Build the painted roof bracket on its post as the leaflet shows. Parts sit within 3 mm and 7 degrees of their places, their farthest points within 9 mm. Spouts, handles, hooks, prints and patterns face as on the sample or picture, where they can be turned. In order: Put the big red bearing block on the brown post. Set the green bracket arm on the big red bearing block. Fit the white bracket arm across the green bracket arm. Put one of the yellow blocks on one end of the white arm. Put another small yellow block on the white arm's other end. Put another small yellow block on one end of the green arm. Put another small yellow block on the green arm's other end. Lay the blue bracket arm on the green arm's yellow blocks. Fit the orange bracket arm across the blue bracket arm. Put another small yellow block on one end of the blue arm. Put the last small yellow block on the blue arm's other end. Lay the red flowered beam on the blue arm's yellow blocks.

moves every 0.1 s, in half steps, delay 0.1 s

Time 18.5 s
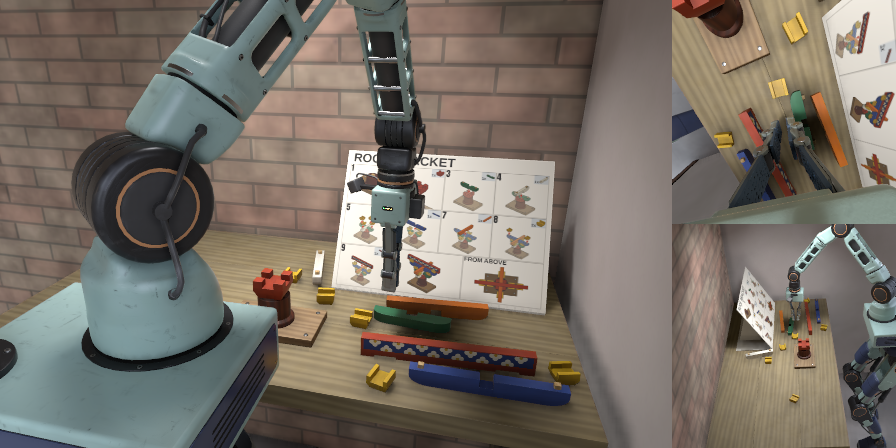C520 R526605457500600501535499594012e503470401

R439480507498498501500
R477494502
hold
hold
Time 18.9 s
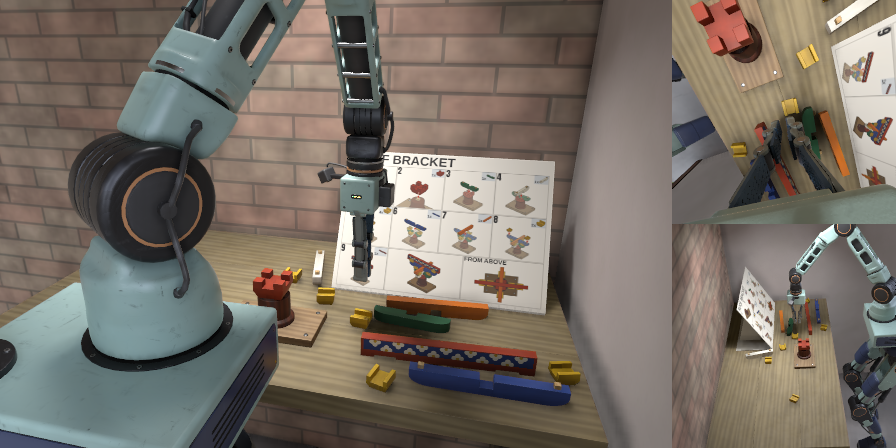C520 R513600458500600500533500594012e495465401

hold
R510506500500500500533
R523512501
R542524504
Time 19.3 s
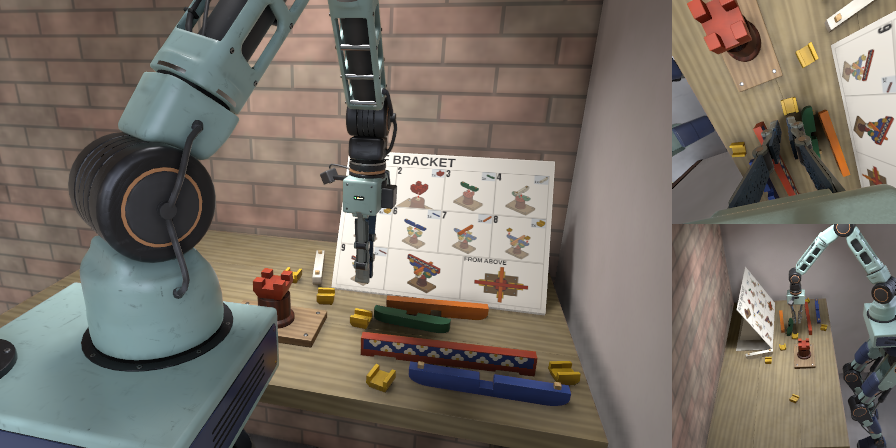C520 R514601458500600500533500594019e496466401

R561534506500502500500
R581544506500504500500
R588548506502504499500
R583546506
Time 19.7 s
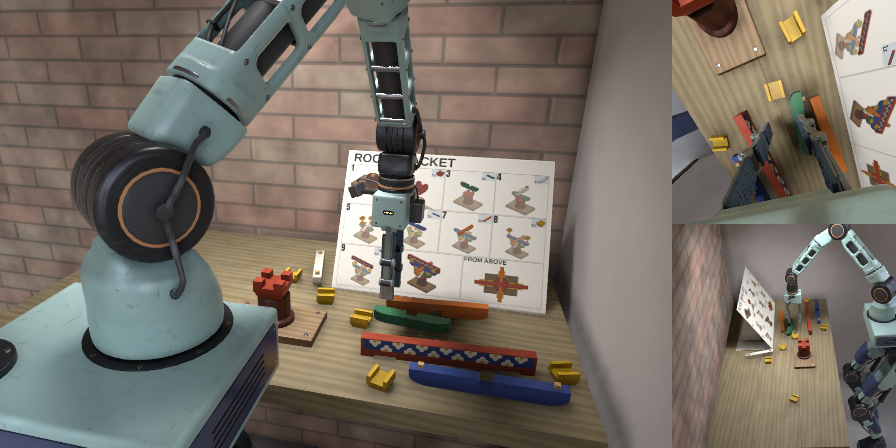C520 R526608459500600499534501594045e504473404

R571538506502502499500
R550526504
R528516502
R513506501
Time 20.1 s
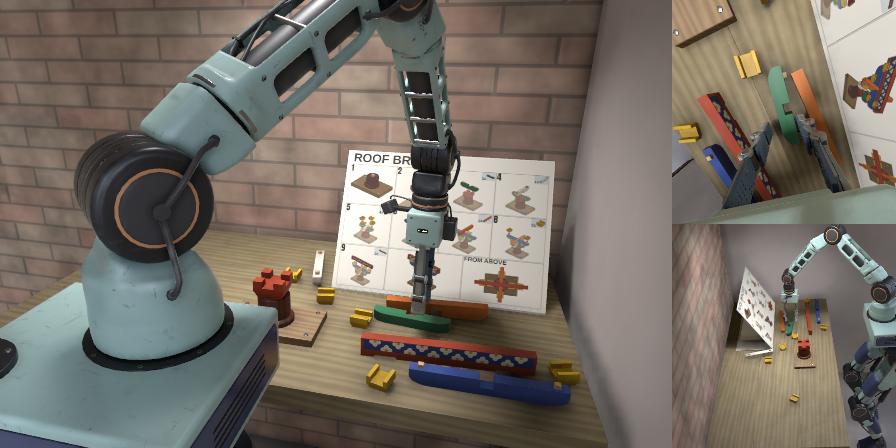C520 R542616460499600500535500593045e514483406

hold
hold
hold
R498510501
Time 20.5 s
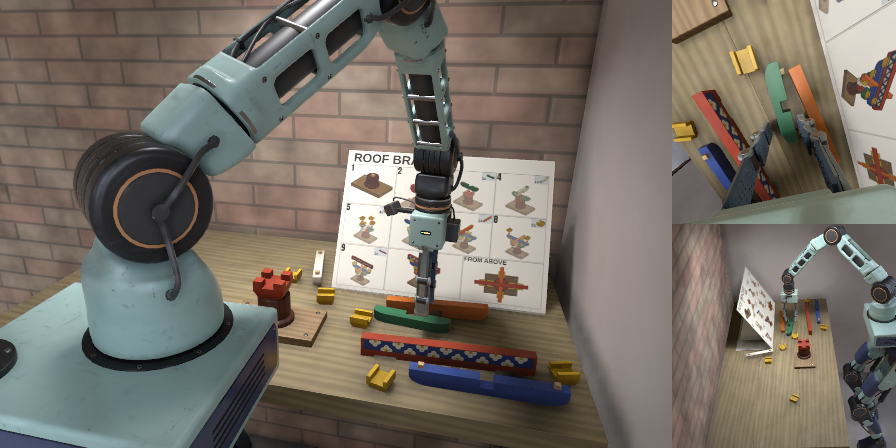C520 R543617460500600500535500593045e514484406

R498520501
R500532503
R498538504
R497534502
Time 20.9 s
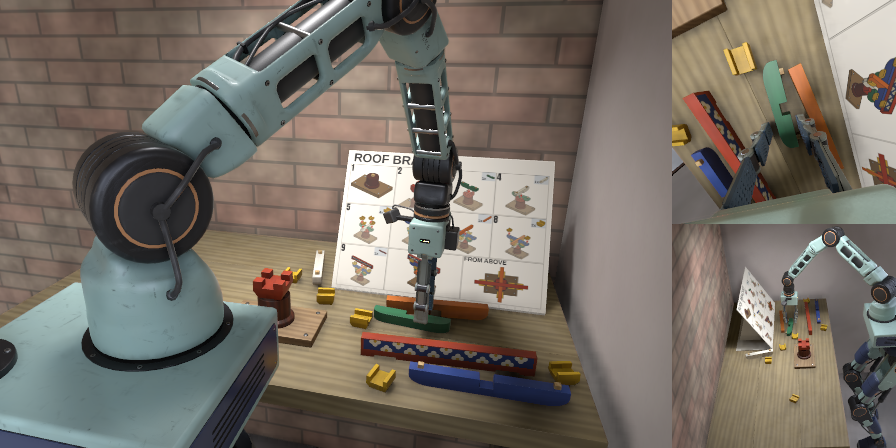C520 R543622461500600500535500594045e515487407

R498524501500500500475
R500512500
hold
R500492500
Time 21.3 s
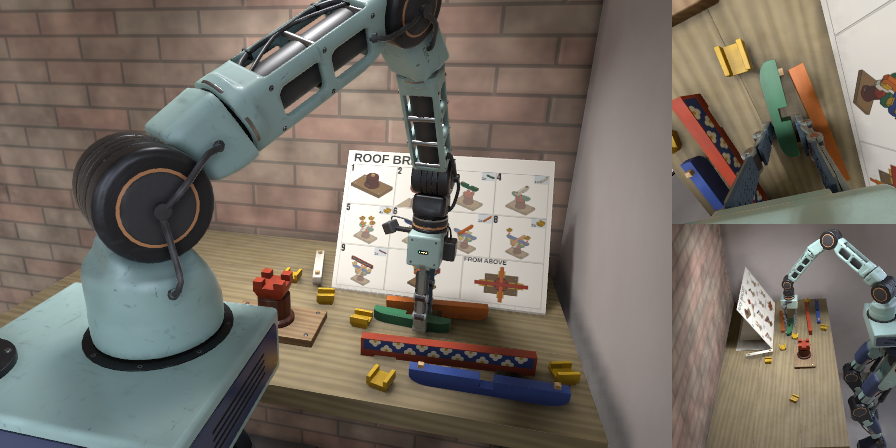C520 R543627461500600500535500594032e517490409

R502480499
R508464497
R517456493
R536470484
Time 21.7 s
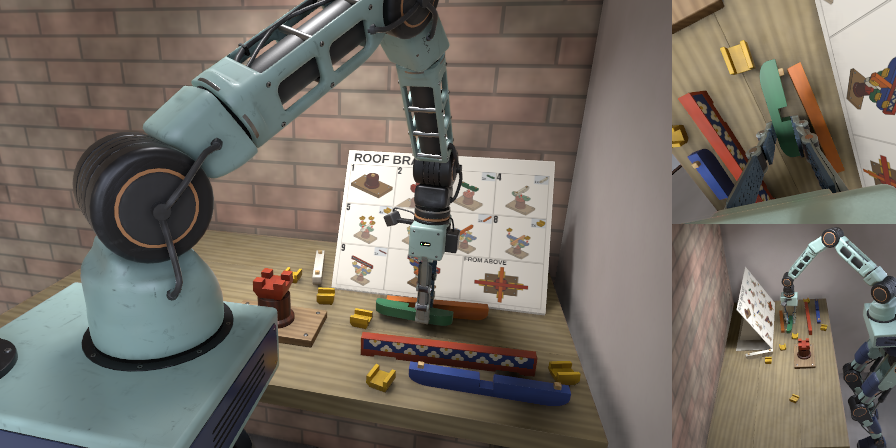C520 R544621460500600500535500594028e516488408

R552490480
R552514480
R540526484500502500500
R520532490
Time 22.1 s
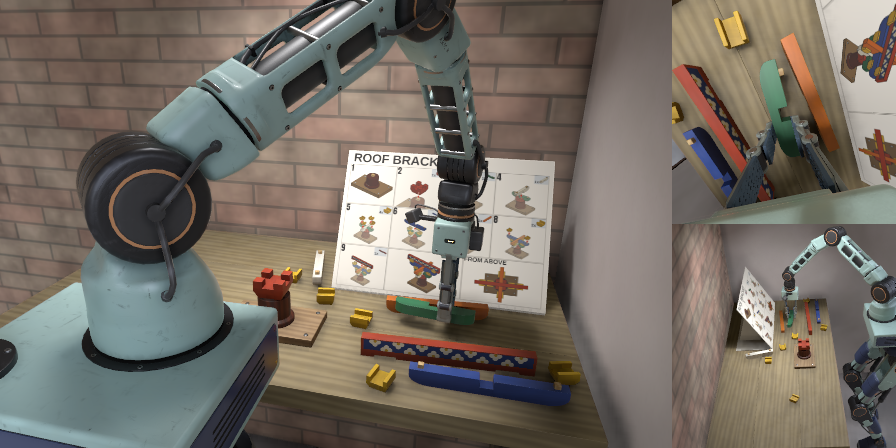C520 R553619457500600500535500594028e519488403

R508528497
R500522500
R500516503
hold
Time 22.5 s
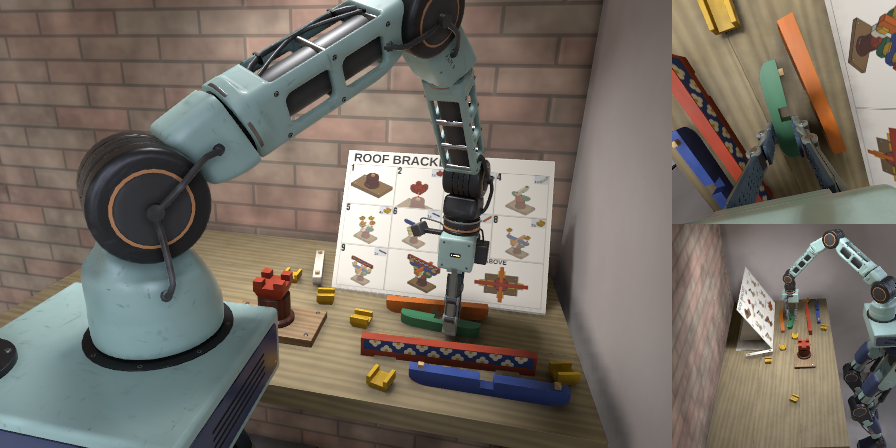C520 R556626456500600500536500593028e522493404

R500504500500500500517
hold
R502500499
hold
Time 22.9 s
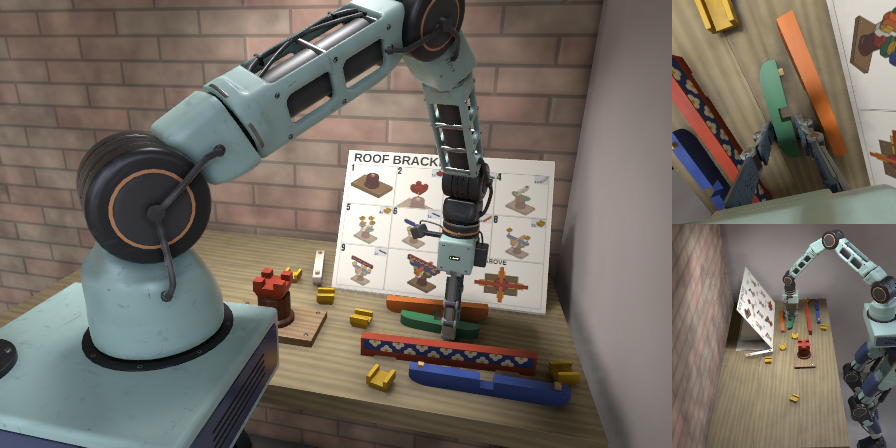C520 R556627456500600500536500593044e522494405

R500496500
R498490501
R500480500
R500464500
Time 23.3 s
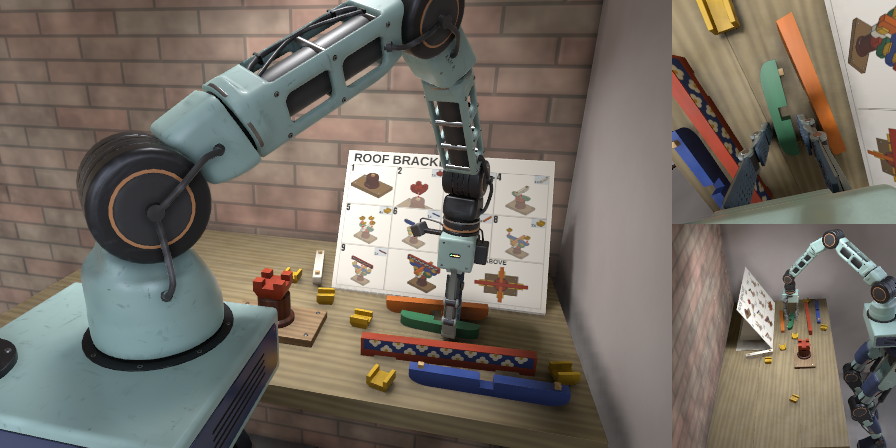C520 R556625456500600500536500593045e522493404

R500452500
R500458500
R500472500
R500488500
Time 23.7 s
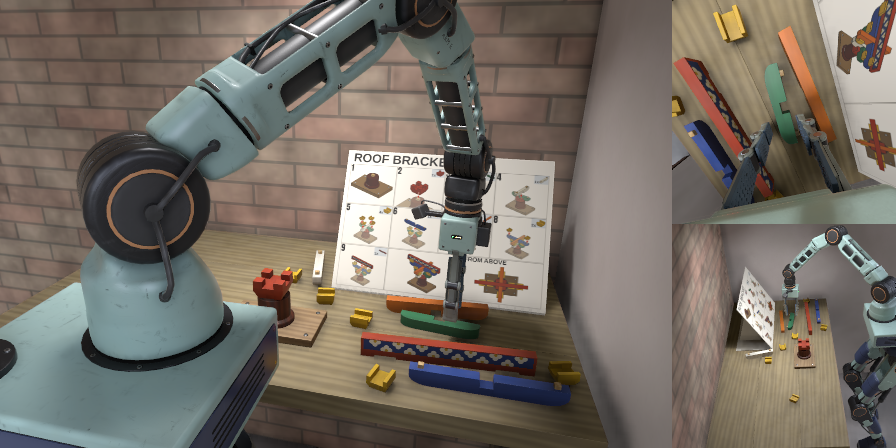C520 R556617456500600500536500593045e520488402

R500496500
hold
hold
R496500498502486499495
R493502497503474498500
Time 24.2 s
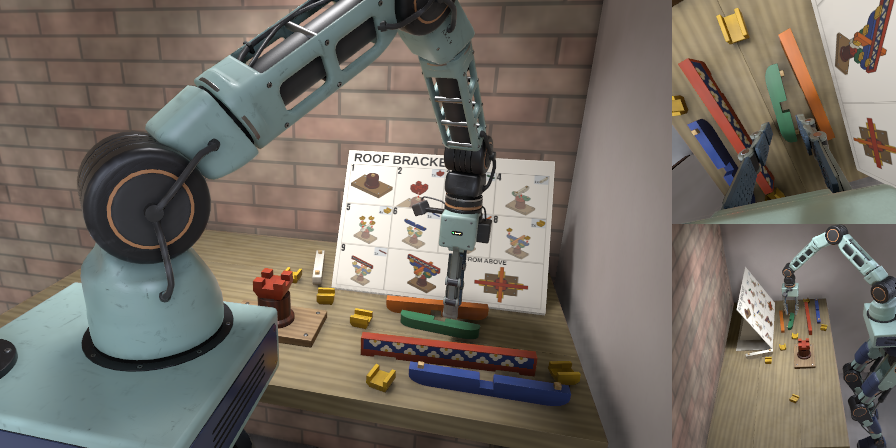C520 R556615456500600500536500593045e519487401

R493500497506468498500
R493500497506464498500
R493500497505464496500
R494502499506464495500
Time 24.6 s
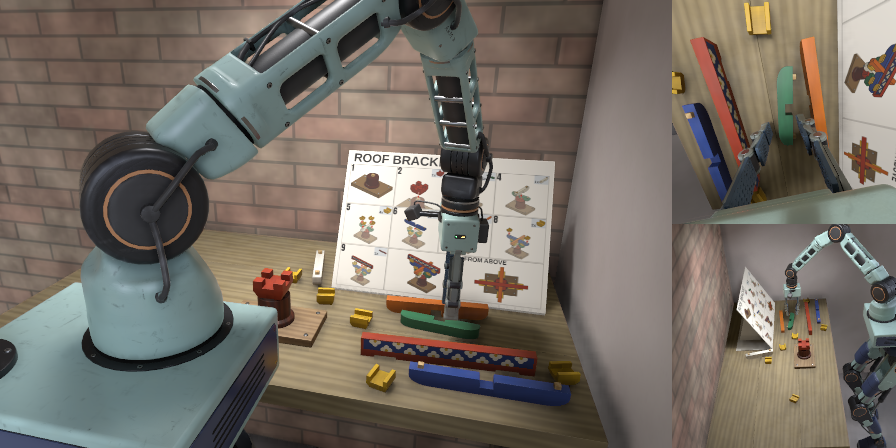C520 R554615455501600503513496599045e520485398

R494502499505464496500
R495500496505466496500
R495500496506466495500
R496500498505466494500
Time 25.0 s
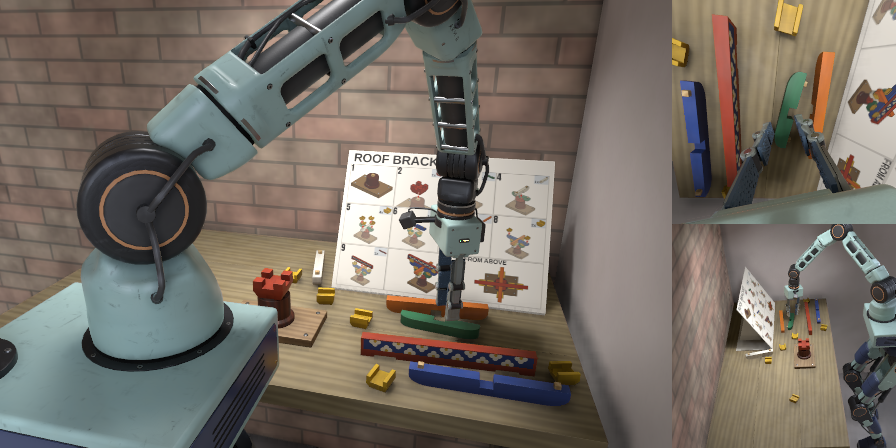C520 R553616455503600508483492598040e521484394

R494500499504464495500
R494502499504464495500
R495502496505466494500
R493500497504466492500
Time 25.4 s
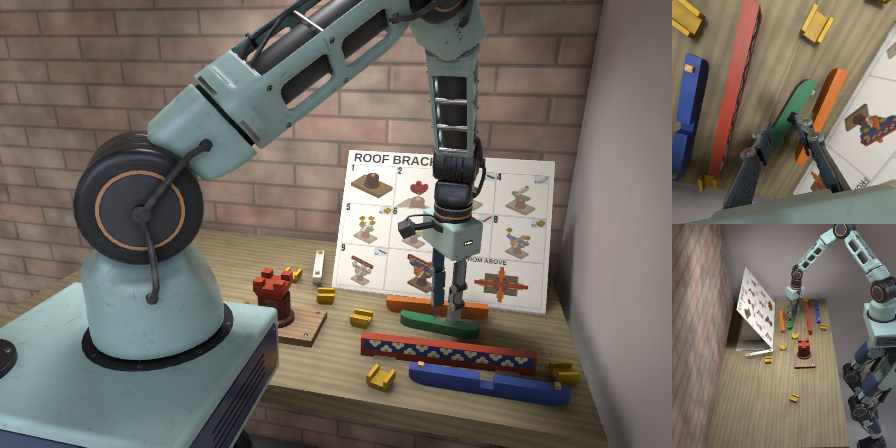C520 R552616454505599512460491591040e523483390

R494500499503466493500
R496502498503466493500
R496502498504464492500
R493500497504464492500
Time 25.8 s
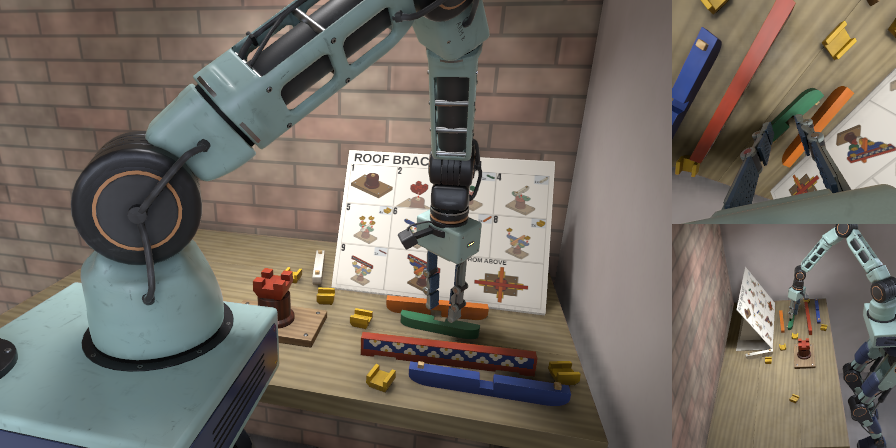C520 R551616454507598517434492575040e523483387

R493500497504466492500
R496500498503466490500
R496502498503466490500
R494500499501468492500e507502483
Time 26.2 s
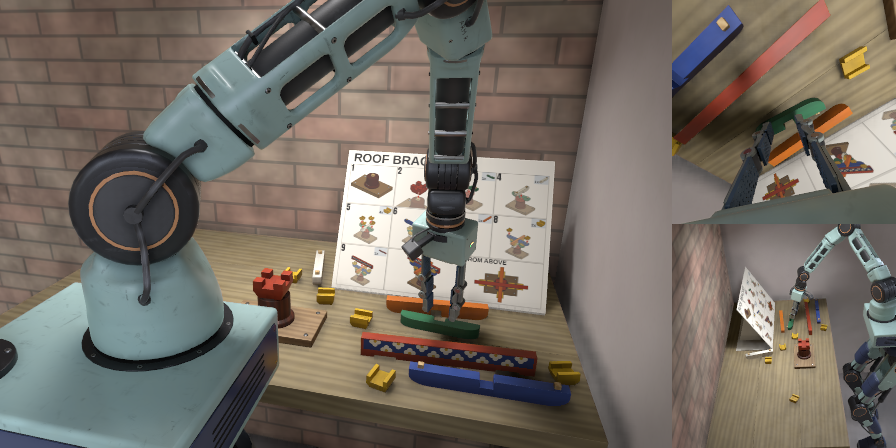C520 R549616453508597521416495554040e524482384

R493500497501472492500e509506479
R495502496503478493500
R494502499502488496500
hold
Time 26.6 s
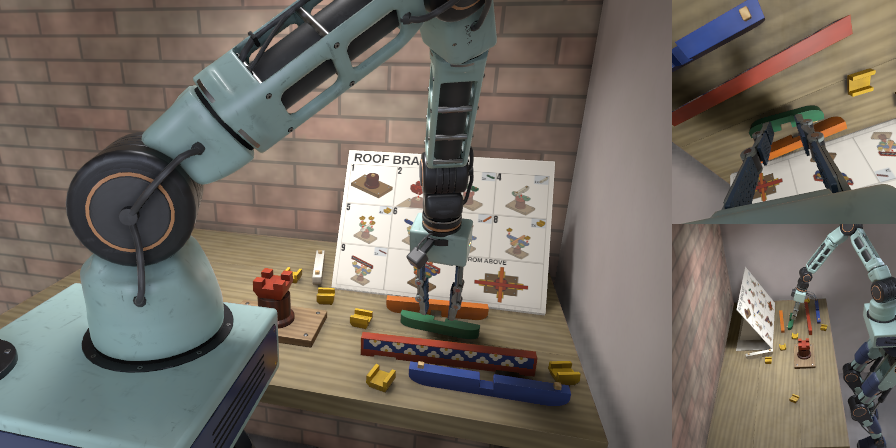C520 R548617453509597524407500537040e525483380

R500500500
hold
hold
hold
R500506500
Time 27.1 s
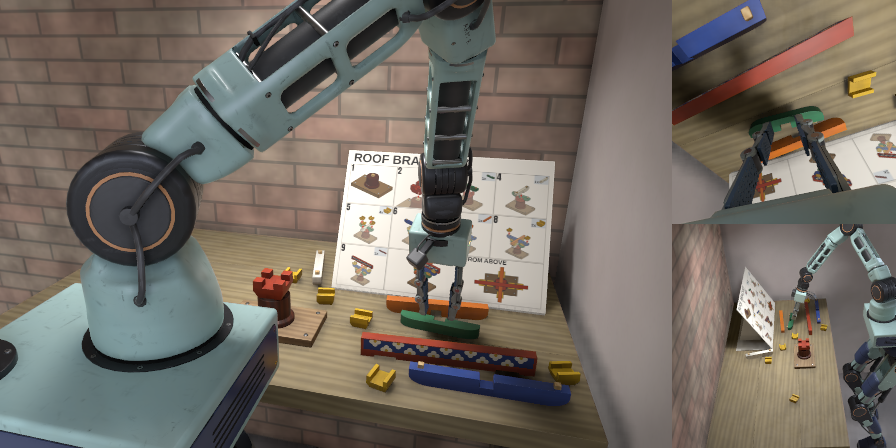C520 R548617453510597524407500537040e525483380

R499514498
R496524498
R496528498
R497522500
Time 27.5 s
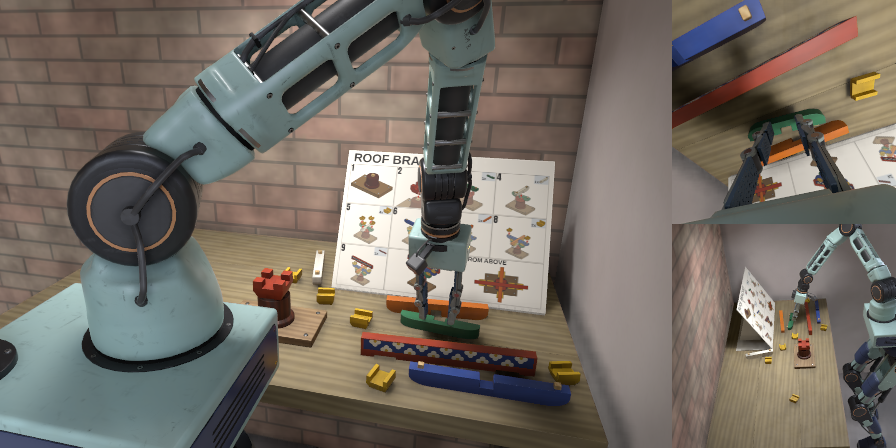C520 R548620452510597524407500537040e526484382

R500512500
R502510499
R500508500
hold
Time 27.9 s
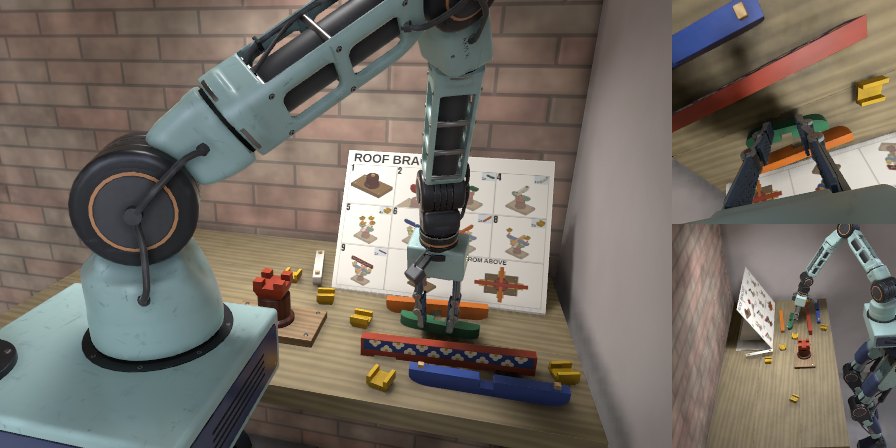C520 R548623452510596524407500537040e526485384

hold
R496506495
R494506492498498501500
R495506489
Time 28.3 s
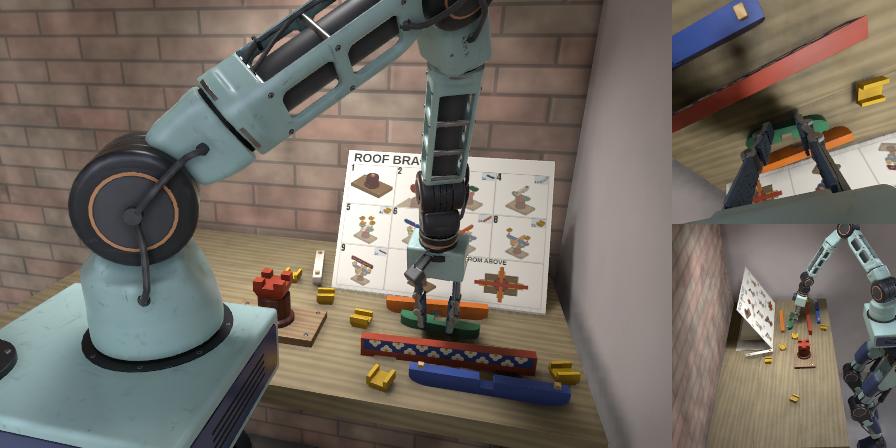C520 R547623452510596525407500537040e526485384

R495506489
R495506489
R495506489
R494508492
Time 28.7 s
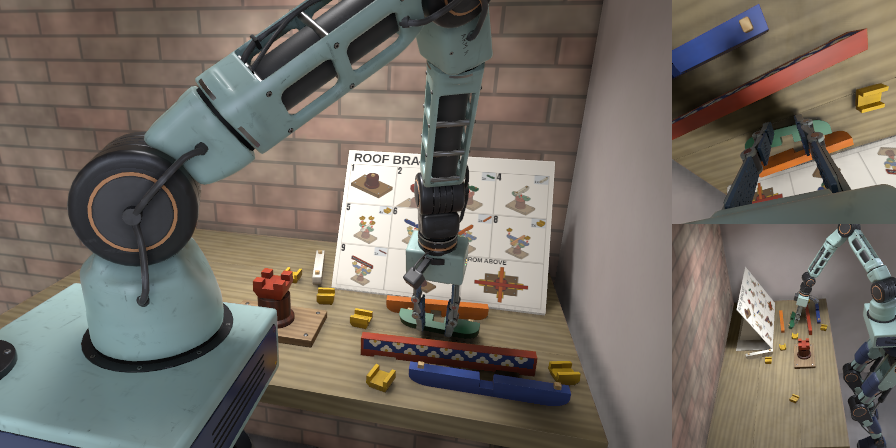C520 R546624449509597524407500536040e526484383

R496506495
R496504495
R498506494
hold
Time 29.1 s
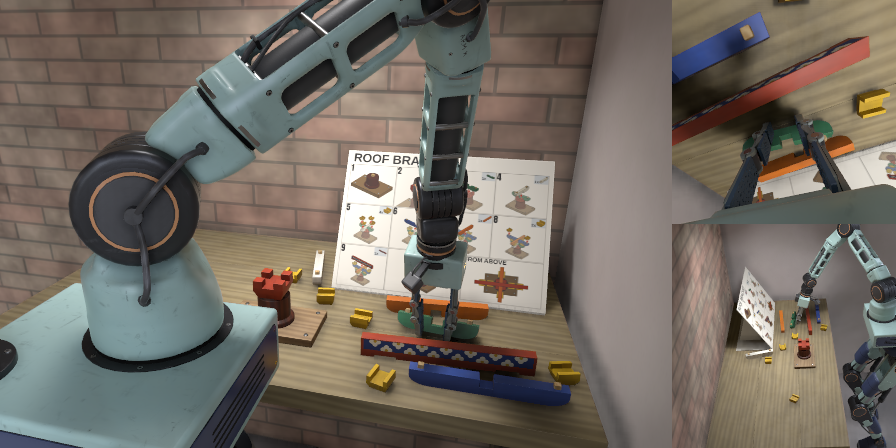C520 R546625448509597524407500536040e526484384

R498502497
R495498489
R494490482
R496472484
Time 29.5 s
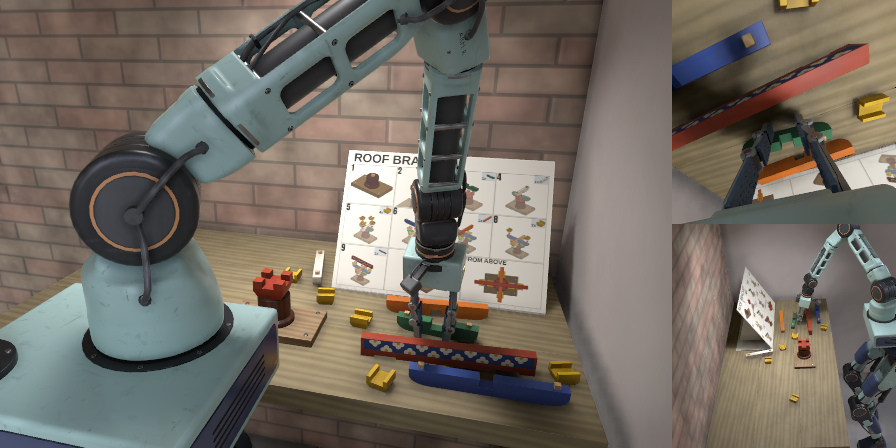C520 R545625446509597524407500536040e525484384

R496460491
R499458496
R499466498
R500476500
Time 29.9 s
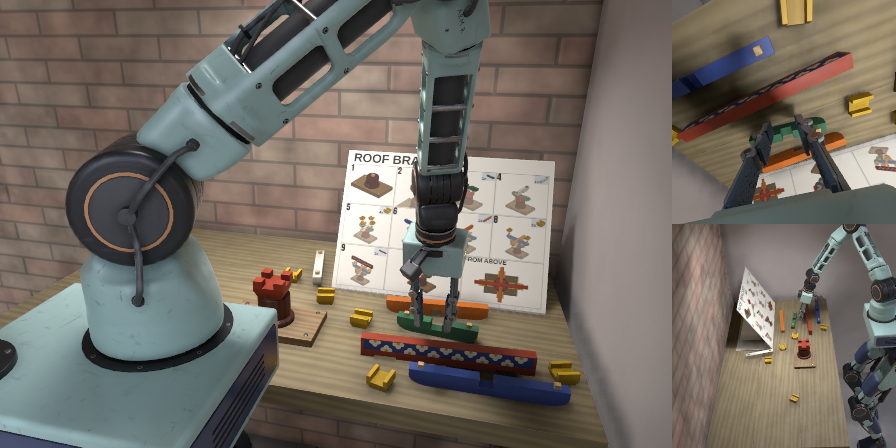C520 R544617444510597524407500536040e523479378

R500486500e503498483
Re505502489
R500498500
hold
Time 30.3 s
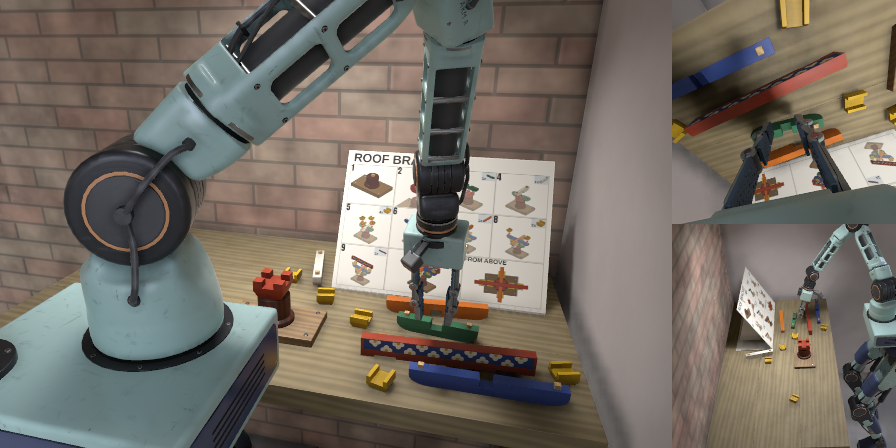C520 R544614444509597524407500536040e523478374

hold
R499502506500512503500
R498502511499522506500
R499500513497530510500
R499500508497534510500
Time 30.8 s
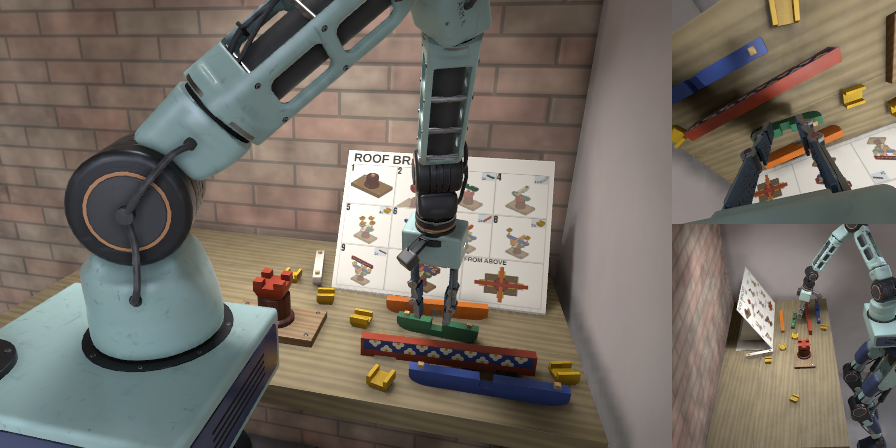C520 R544614445509597523409499542040e522478376

R499500508497534510500
R499502508497536510500
R500502510497536510500
R499500508496536508500
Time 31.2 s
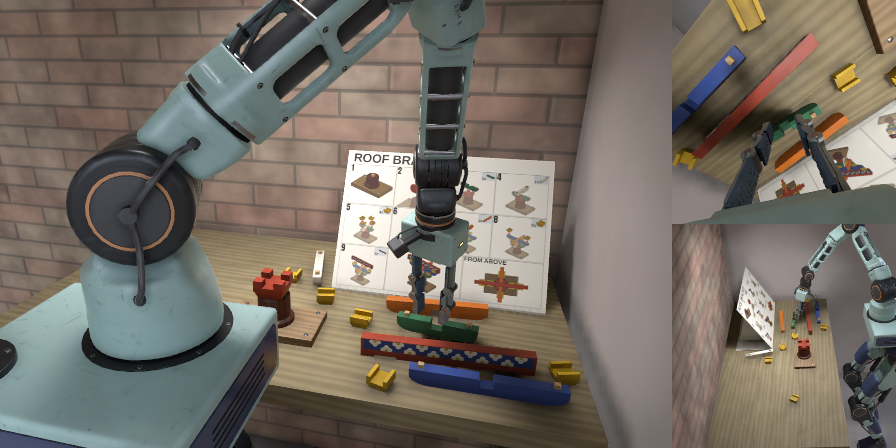C520 R544614447507598519425493566040e522478380

R499500508497534507500
R499500508497534507500
R499502508496536508500
R499500508496536508500
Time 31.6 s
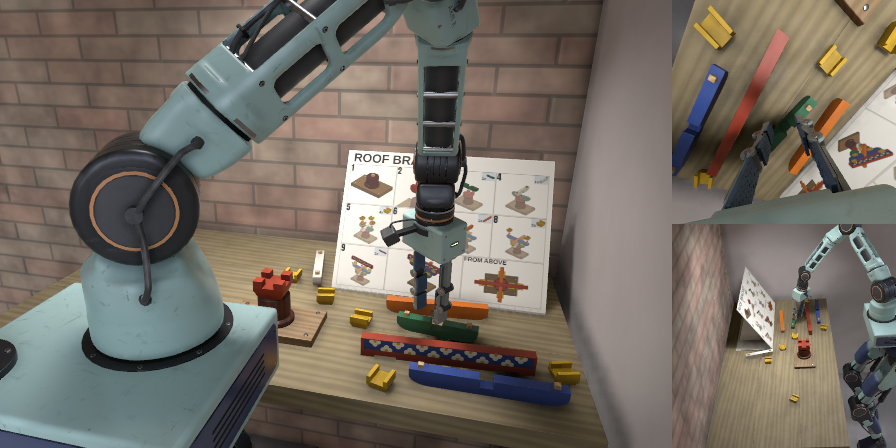C520 R544614449506599515446491584040e521479385

R497500507495536506500
R499500508496536505500
R499502508496534505500
R499500508496534505500
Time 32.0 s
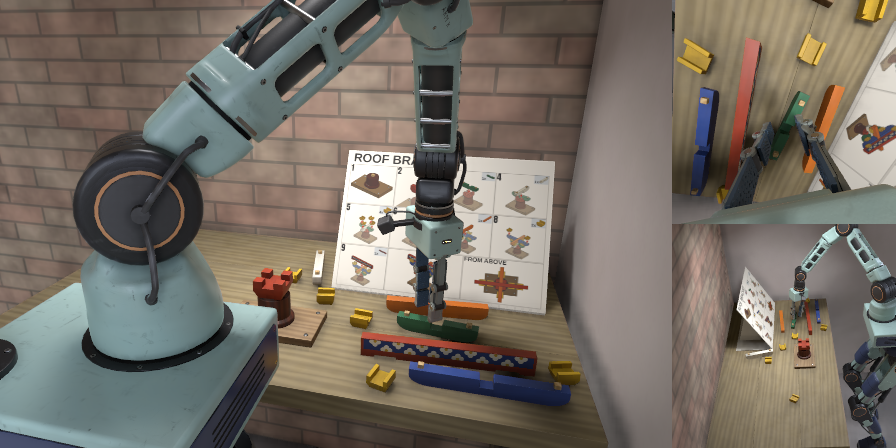C520 R543614451504599511468491594040e519479389

R499500508495536506500
R499500508494536505500
R499502508495536504500
R499500508495536504500
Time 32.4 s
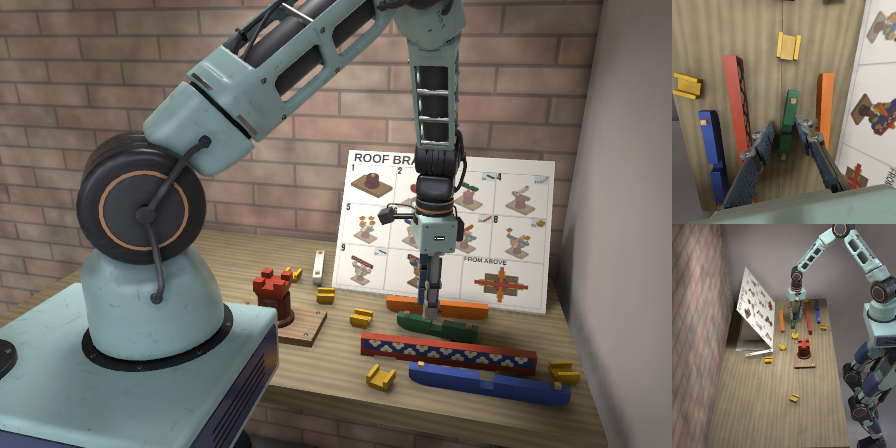C520 R543614453502600506496494600040e518480394

R497500510495536504500
R499502508494534502500
R497502510494528502500
R498500511497522502500
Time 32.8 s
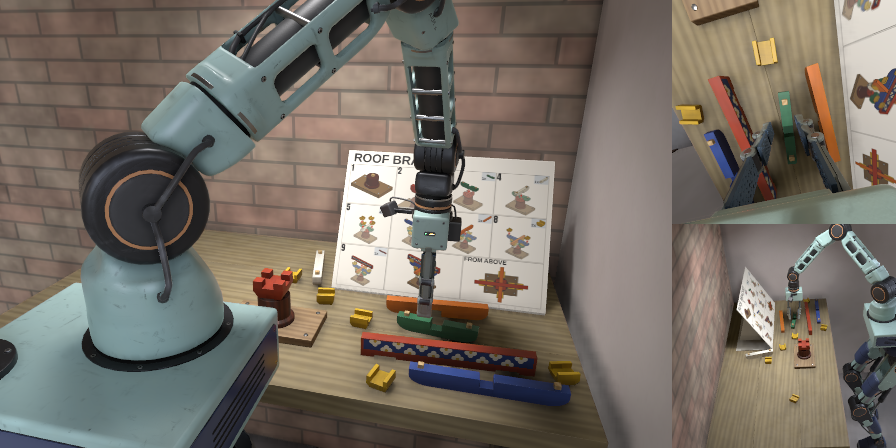C520 R543615455501600502526498596040e516481399

R500500507498512501500
hold
hold
hold
